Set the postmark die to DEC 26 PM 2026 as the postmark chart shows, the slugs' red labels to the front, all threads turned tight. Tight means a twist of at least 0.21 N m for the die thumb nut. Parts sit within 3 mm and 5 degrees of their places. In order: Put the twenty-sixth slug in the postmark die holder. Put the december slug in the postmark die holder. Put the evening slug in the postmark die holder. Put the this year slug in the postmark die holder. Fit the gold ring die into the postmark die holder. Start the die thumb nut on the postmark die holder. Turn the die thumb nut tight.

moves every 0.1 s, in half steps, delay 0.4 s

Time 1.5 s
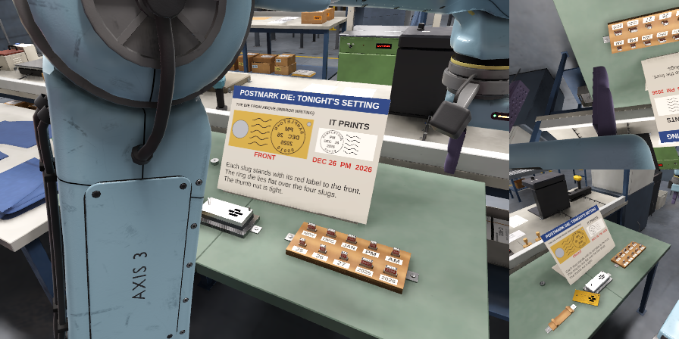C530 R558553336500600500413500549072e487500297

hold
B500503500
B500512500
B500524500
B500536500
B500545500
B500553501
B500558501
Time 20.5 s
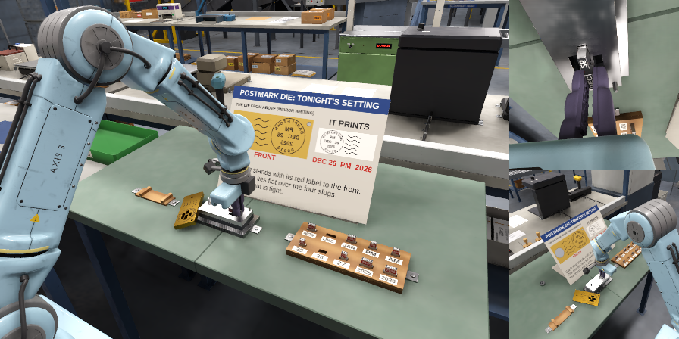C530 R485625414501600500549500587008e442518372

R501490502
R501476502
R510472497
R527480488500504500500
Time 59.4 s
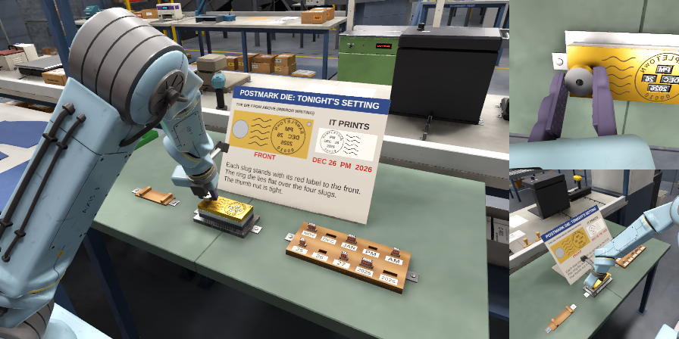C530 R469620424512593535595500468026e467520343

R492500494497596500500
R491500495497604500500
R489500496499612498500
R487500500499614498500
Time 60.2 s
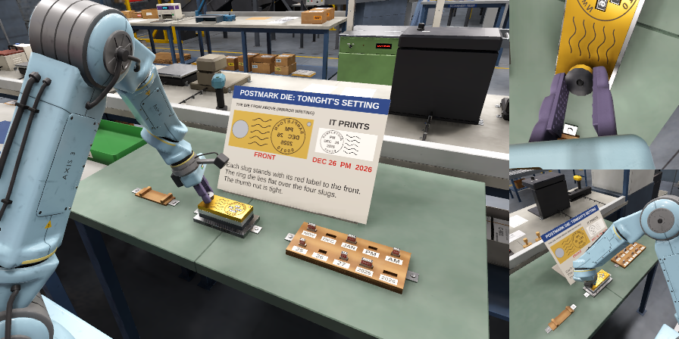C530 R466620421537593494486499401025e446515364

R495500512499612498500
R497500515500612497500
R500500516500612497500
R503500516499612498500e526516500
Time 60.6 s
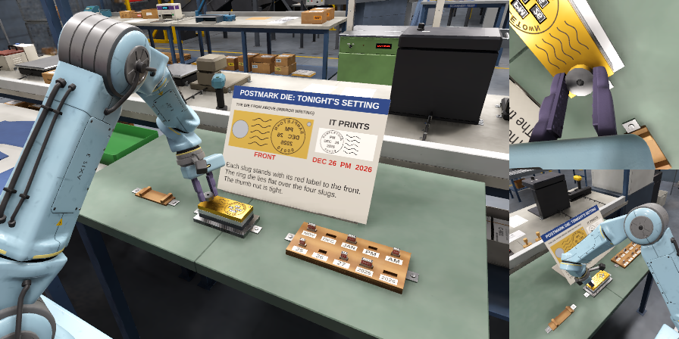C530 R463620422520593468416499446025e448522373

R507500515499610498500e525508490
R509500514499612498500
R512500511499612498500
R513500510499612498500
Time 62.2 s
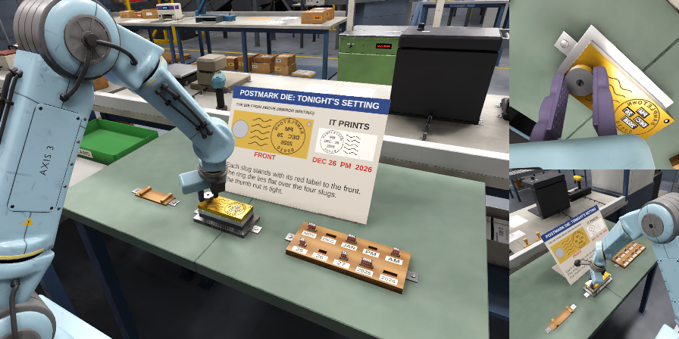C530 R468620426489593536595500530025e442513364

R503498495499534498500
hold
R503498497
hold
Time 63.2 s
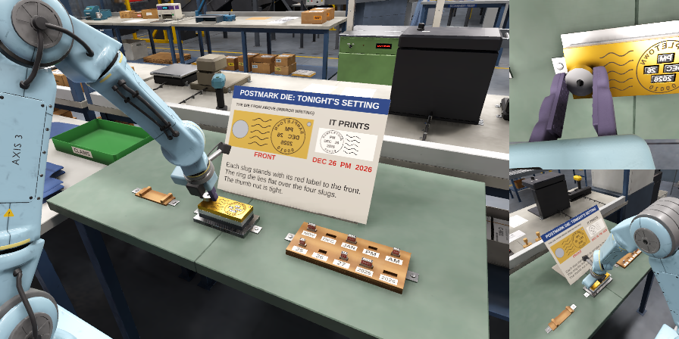C530 R468620424515593534591500459025e425510368

R503498497500500500509
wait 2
R498500501491490502500
R501500502474474509500
R504502505461458512500
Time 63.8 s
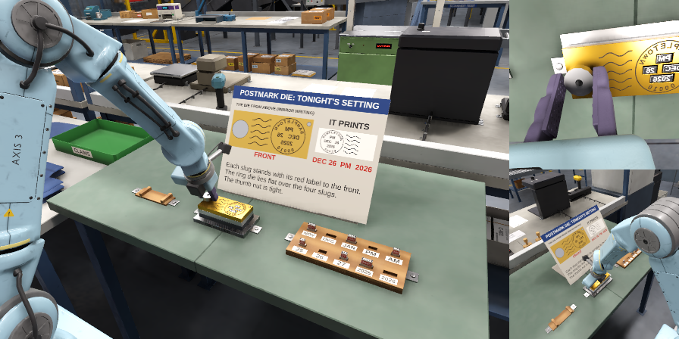C530 R469620424515593534591500459033e425510368

R504502507452436508500
R501500510456414503500
R497500513474398500500
R497502513492390499500
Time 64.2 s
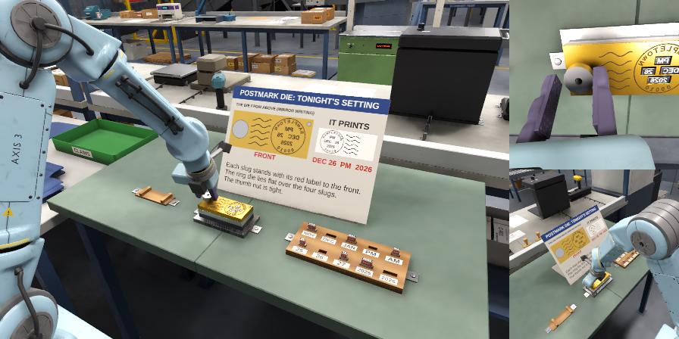C530 R469620424509596527595500468034e424512371

R495500512500386500500
R489500512500386500500
R486500509500388500500
R485500507498386501500
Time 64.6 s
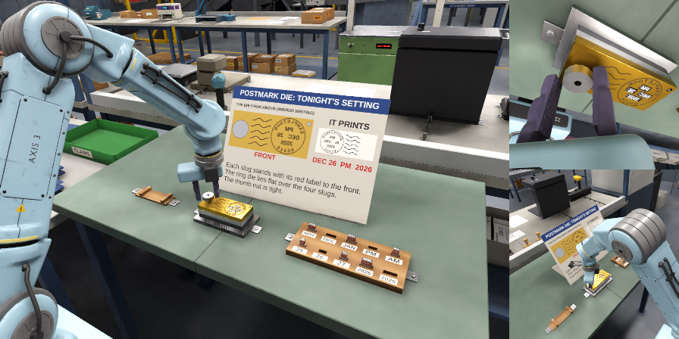C530 R469620426500600500596500529034e426517379

R485500504500386503500
R484500500501388502500
R485500494500386500500
R486500493500386500500e528496477
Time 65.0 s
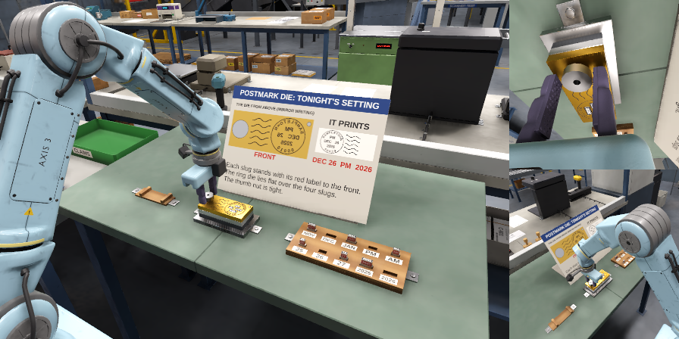C530 R467620428500600500539500592034e432517376

R488500492501386502500
R491500486501386502500
R493500485500386500500
R496500485500388500500
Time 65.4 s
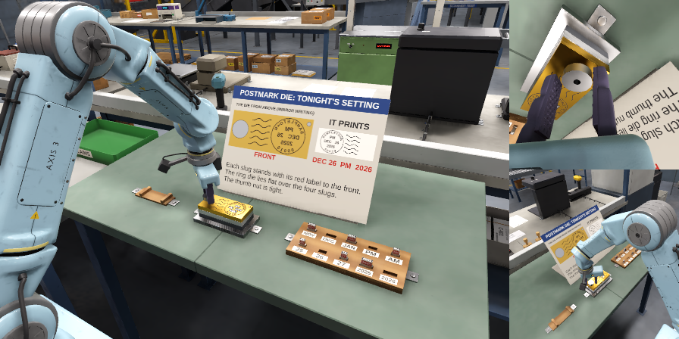C530 R464620428500600499455501589034e437516372

R498500486500388500500
R504500486501388502500
R507500486501388502500
R510500487500390500500
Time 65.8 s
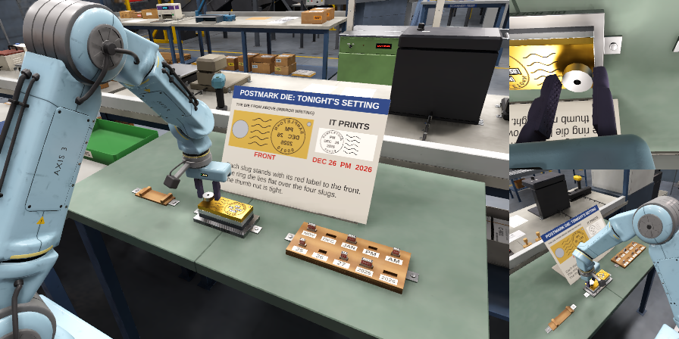C530 R462620425500600499402500521034e443515367

R509500490500392500500
R512500493501392502500
R515500496501394502500
R514500498500396500500
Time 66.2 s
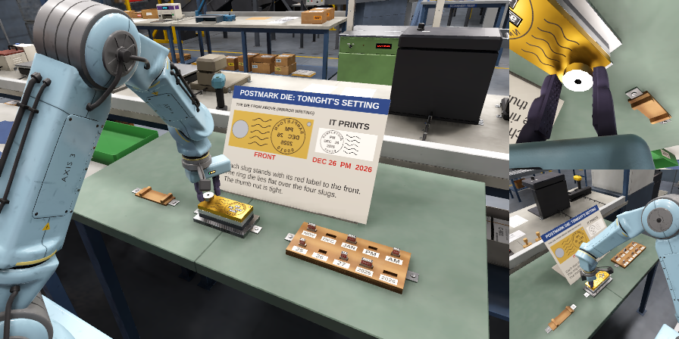C530 R462620422500600500420500440034e449516362

R513500503500396500500e543520485
R512500505500398503500e543524485
R514502507501400502500e536522491
R509502508500408500500e530520493
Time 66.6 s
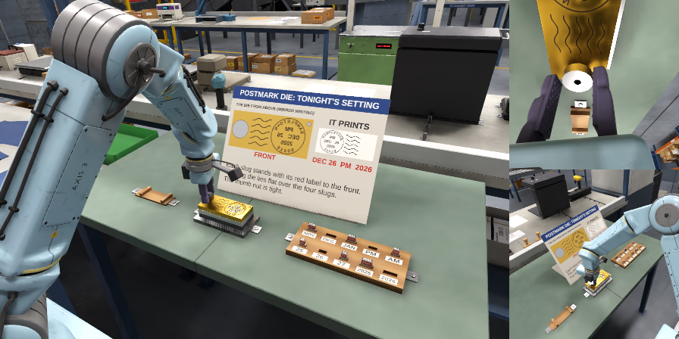C530 R465620420500600500490500400034e457518357

R505500509500422500500
R501500507500442500486
R498500504500464500500
hold
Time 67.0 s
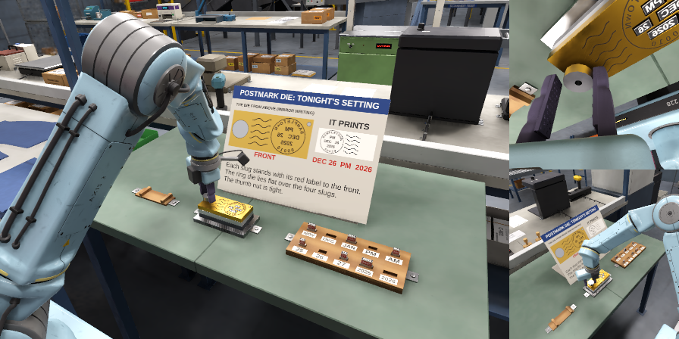C530 R468620421500600500563500422034e465522354

hold
hold
hold
hold
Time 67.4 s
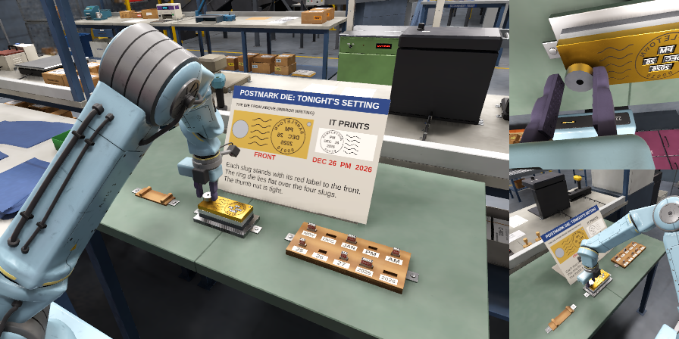C530 R468620423500600499591499459027e469525354

R498500501500500500490
hold
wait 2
R498500501500512500500
R497500500500530500500
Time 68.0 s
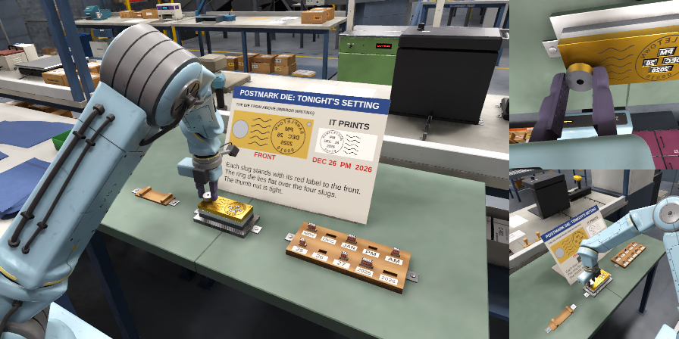C530 R468620423500600499592499460025e469525354

R496500498500554500500
R493500495500578500500
R492500496500592500500
R490500498500602500500
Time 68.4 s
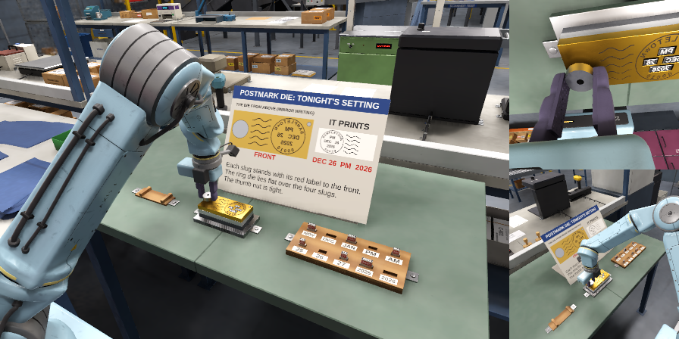C530 R468620423500600499590499457025e469525354

R489500499500604500500
R488500502500606500500
R488500505499606498500
R489500506499608498500
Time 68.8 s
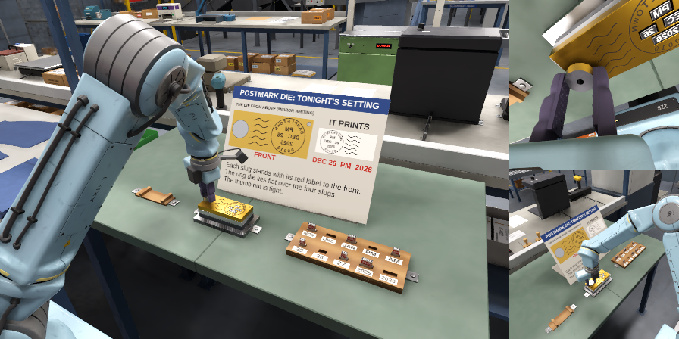C530 R467620422500600500556500417025e464522355

R491500508499610498500
R492500509499610498500e474494519
R493500511499612498500e474496519
R497500513500612500500e470496523
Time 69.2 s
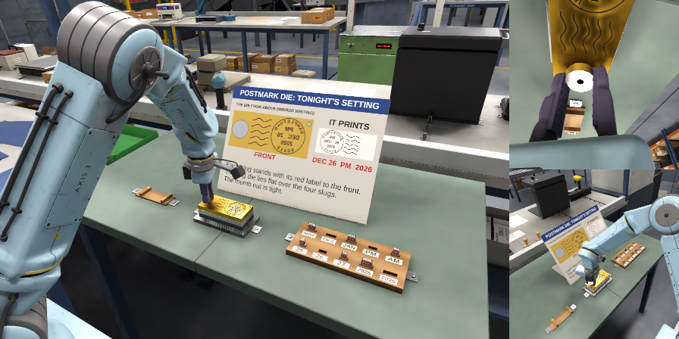C530 R464620421500600500479500402025e456518358

R499500514500612500500e470496523
R502500514499612498500
R503500513499612498500
R507500512499614498500
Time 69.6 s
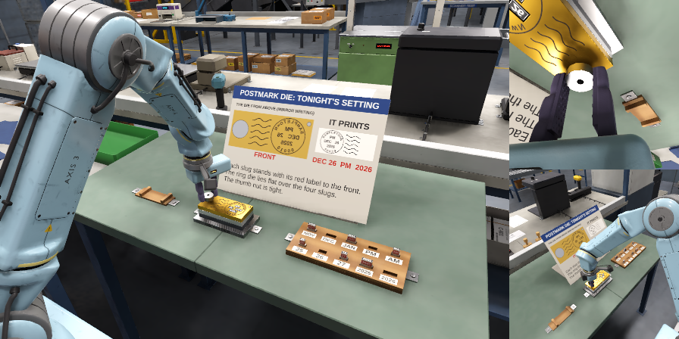C530 R462620423500600500414500450025e449516362

R509500511499616498500
R512500508499616498500
R512500505499618498500
R513500503499618498500
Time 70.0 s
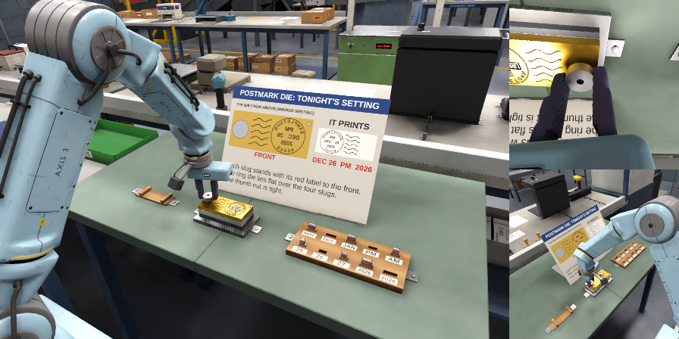C530 R462620425500600500405500532025e443515367

R513500500499616498500
R513500497499614498500
R512500495499614498500
R511500494499616498500
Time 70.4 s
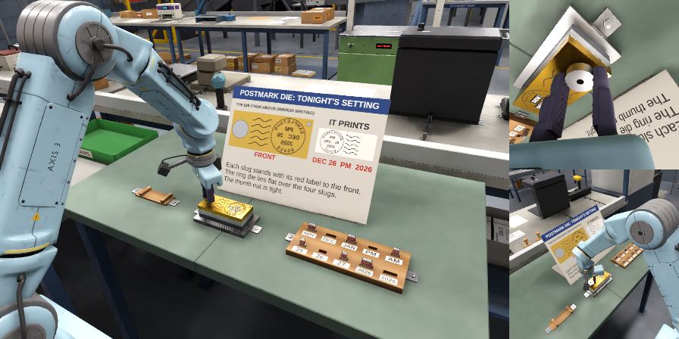C530 R464620427500600500464500593025e437516372

R508500491499614498500e477504514
R507500489500614500500
R504500489500614500500
R502500490500604500500
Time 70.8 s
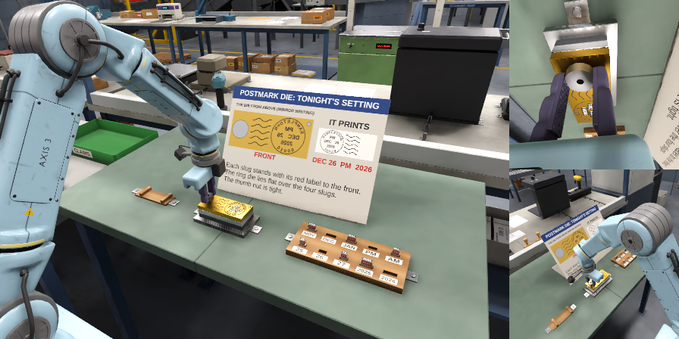C530 R467620427500600500550500587025e431517376

R501500492500594500500
R499500493500574500500
R499500496499554498500
R499500498499528498500
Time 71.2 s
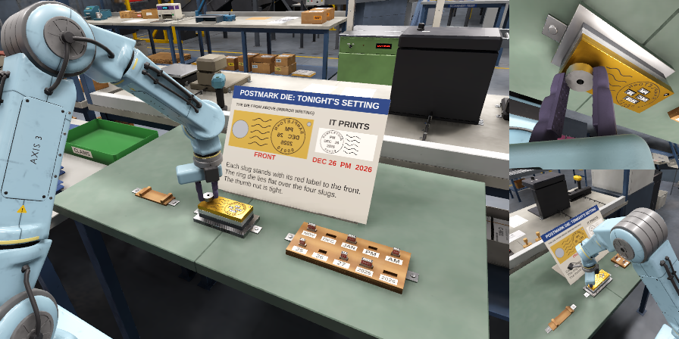C530 R468620425500600500598500518025e425517379

R501500502500508500500
R501500502
hold
R501500502500500500510
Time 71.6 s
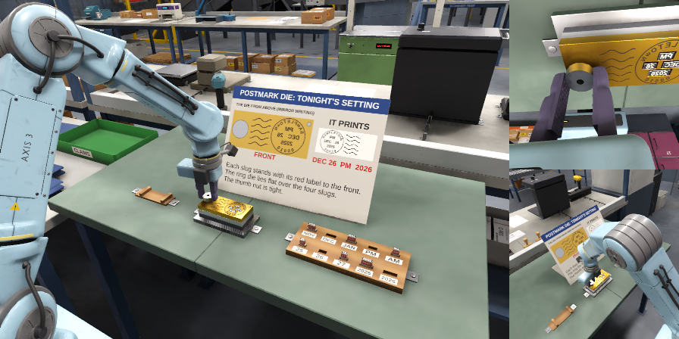C530 R468620423500600500592500460025e420518382

R501500502500500500509
R503500500500496500500
R506500501500480500500
R505500503500462500500
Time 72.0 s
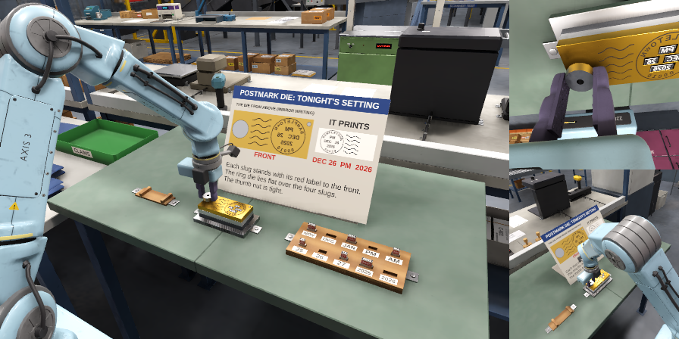C530 R468620423500600500590500457025e419518382

R505500506500440500500
R503500510500420500500
R500500513500404500500
R496502514498390501500
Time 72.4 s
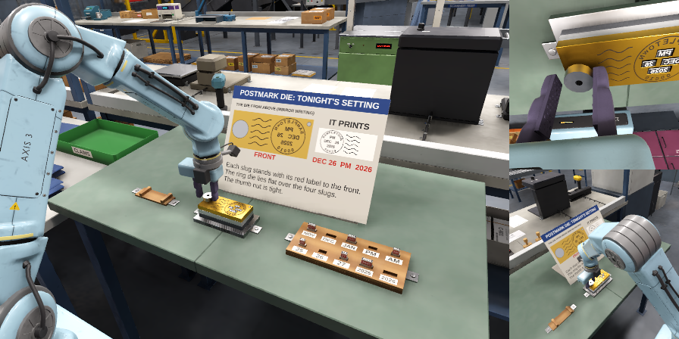C530 R468620423500600500593500462034e420518382

R493500514498388501500
R490500513501386502500
R488500510501386502500
R488500507500386500500
